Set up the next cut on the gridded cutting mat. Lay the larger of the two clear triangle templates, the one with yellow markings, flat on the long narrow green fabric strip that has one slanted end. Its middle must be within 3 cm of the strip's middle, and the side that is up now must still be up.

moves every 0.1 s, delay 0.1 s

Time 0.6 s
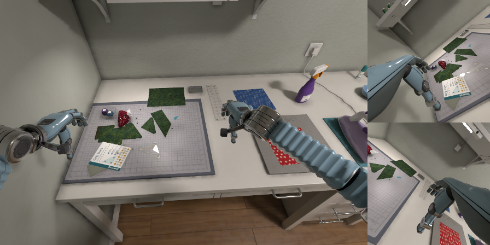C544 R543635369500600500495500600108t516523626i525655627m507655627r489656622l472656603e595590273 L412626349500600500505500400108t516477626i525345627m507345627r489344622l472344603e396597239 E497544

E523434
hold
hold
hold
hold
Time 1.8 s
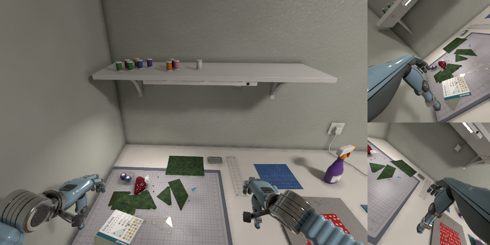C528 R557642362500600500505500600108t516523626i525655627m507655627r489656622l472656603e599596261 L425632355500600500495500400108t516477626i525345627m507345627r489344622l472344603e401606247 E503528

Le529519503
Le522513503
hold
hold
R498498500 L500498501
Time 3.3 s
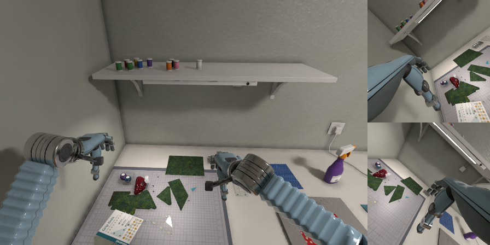C528 R526618371499600504492496600108t516523626i525655627m507655627r489656622l472656603e585593280 L431603379499600509500509400108t516477626i525345627m507345627r489344622l472344603e416604275 E503528

R461474511502495500500 L507461525503499500500
R461474511502494500500 L507460525503499500500
R460475512502494501500 L506459524504498500500
R460476512502495501500 L505459522504498500500
R460476511502495501500 L505459521504498500500
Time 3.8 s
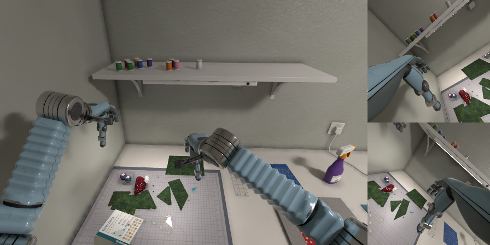C528 R504605378498600507482493598108t516523626i525655627m507655627r489656622l472656603e572586293 L434582393499599514503514401108t516477626i525345627m507345627r489344622l472344603e420590292 E503528

R459477511502494500500 L504458521504499500500
R459478512502494500500 L504458520504499500500
R459478513503494501500 L504457519504498500500
R459479512503494501500e471479513 L504457518504498500500
R458480512503494501500 L503456517504498500500
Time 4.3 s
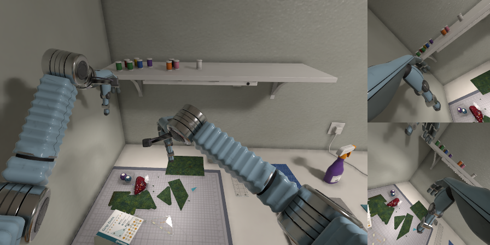C528 R481593385497599510471490595108t516523626i525655627m507655627r489656622l472656603e555577303 L436559405499598520506520402108t516477626i525345627m507345627r489344622l472344603e425574304 E503528

R458481513503494501500 L503456516504498501500
R459483512502494501500 L502457515503499501500
R466487510502496501500 L502465512503499500500
R476491507 L502475508
R489495504 L502487503
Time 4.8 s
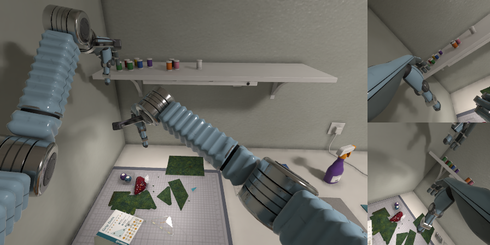C528 R460584392495599512462487592108t516523626i525655627m507655627r489656622l472656603e537565307 L438537414498597525509525403108t516477626i525345627m507345627r489344622l472344603e431554311 E503528

R498498501 L501495500
hold
hold
hold
hold
hold
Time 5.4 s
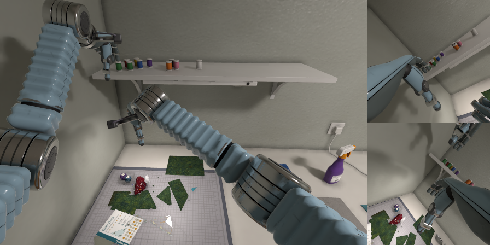C528 R458583392495599513462486592108t516523626i525655627m507655627r489656622l472656603e534563307 L438535414498597525508525404108t516477626i525345627m507345627r489344622l472344603e431551312 E503528

R501503500e499503500 L501503500e502504500
R500506500e498508500 L501506500e502508501
R500510500e497513499 L500510500e501511500
R500512500e498516499 L500512500e500514500
R500515500e498518500 L500515499e500517500
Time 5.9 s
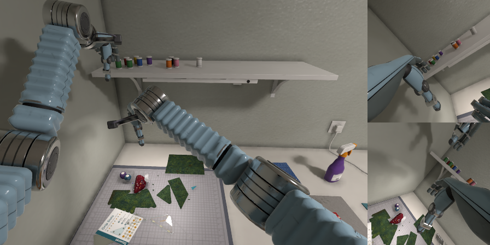C528 R458584392495599513462486592108t516523626i525655627m507655627r489656622l472656603e533564307 L438536414498597525508525404108t516477626i525345627m507345627r489344622l472344603e432551312 E503528

R501518499e498522500 L500518499e500520501
R501521499e498524499 L500520500e500522501
R500524499e498525499 L501524500e499524500
R500523500e498523499 L501523499e499524500
R500519500e499521500 L500519499e499521501
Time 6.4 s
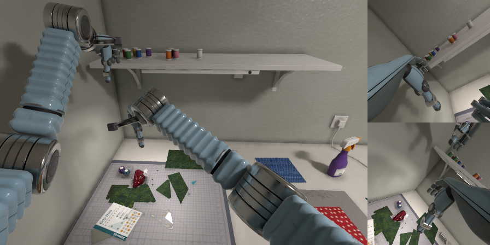C528 R458585392495599513462486592108t516523626i525655627m507655627r489656622l472656603e532566306 L438537414498597525508526404108t516477626i525345627m507345627r489344622l472344603e432552312 E503528

R500519499e499521501 L500519500e499520501
R501519499e499522501 L500520500e499521501
R500519500e499522501 L500520500e500521501
R500520500e499522501 L500520499e500522501
R500519500e499522501 L501518499e500521502
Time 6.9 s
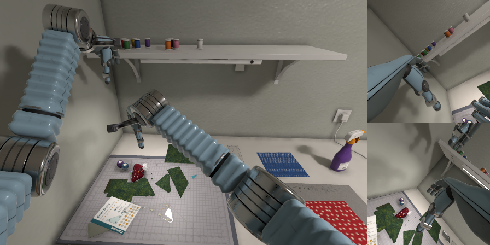C528 R458585391495599513462486592108t516523626i525655627m507655627r489656622l472656603e532567305 L438538413498597525509525404108t516477626i525345627m507345627r489344622l472344603e431553311 E503528

R501519499e499523501 L501519500e500521502
R501519499e499522501 L500519500e499521502
R500519500e499521501 L500519500e499520502
R500519500e499521502 L500519499e499520502
R500519499e500521502 L500518499e500521502
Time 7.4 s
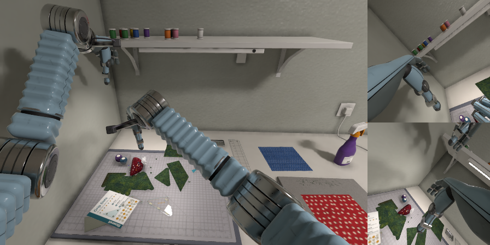C528 R458586390495599513462486592108t516523626i525655627m507655627r489656622l472656603e531569304 L438538412498597525509525404108t516477626i525345627m507345627r489344622l472344603e431554311 E503528

R500519499e500521502 L500518500e500521502
R500519500e499522502 L501519500e499521502
R501520500499500500500e499523502 L501520500e499521503
R500520500e500523502 L500520500e499522503
R500521500e500524502 L500521500e499523503
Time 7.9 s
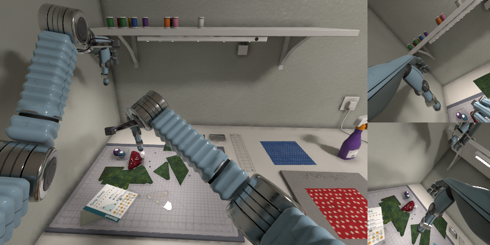C528 R458586388495599512462487592108t516523626i525655627m507655627r489656622l472656603e531570303 L437538410498597525508525404108t516477626i525345627m507345627r489344622l472344603e431555310 E503528

R500520499e500525502 L501520499e499523503
R500521499e500526502 L501521499e499524503
R500521500e500525503 L500520500e499523503
R500522500e501525503 L500521500e499523504
R500520500e501525503 L500520500e499523504
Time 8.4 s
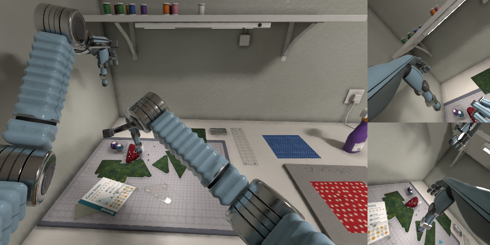C528 R458586385495599512462487592108t516523626i525655627m507655627r489656622l472656603e531572302 L437537407498597526508526404108t516477626i525345627m507345627r489344622l472344603e430556309 E503528

R501521499e500526503 L500521499e499524504
R500522499e500526502 L500522499e499524504
R500520499e500524503 L500521500e499523504
R500520500e500524503 L500520500e499522504
R501518500e500524503 L501518499e499521505
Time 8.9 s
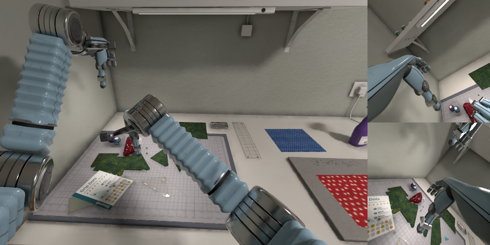C528 R458586382495599512462487592108t516523626i525655627m507655627r489656622l472656603e531574300 L437538404498597525509526404108t516477626i525345627m507345627r489344622l472344603e429558308 E503528

R500519500e500524504 L501519499e499521505
R500519500e500524504 L500519500e499522505
R500520499e500526503 L500521500e499523505
R500519499e499525504 L500519500e499522505
R500520500e499526504 L500519499e498523505
